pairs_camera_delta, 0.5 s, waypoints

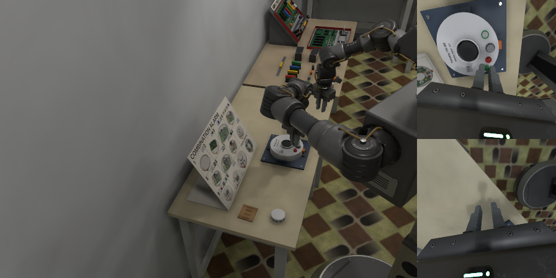R 550 -151 1828, 9 76 65, 60 48 -64, 22. L 384 17 1671, 9 76 64, 73 39 -56, 10. Base. Camera 1227, -9 -76 -65

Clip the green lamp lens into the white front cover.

R: position x=+0 y=+0 z=+0 rotation rx=+0.1 ry=+0.3 rz=+0.0 | L: position x=+29 y=-26 z=+51 rotation rx=+0.2 ry=-3.8 rz=-3.2 grip=-10 | base forward=+0 left=+0 turn_left=-0.1
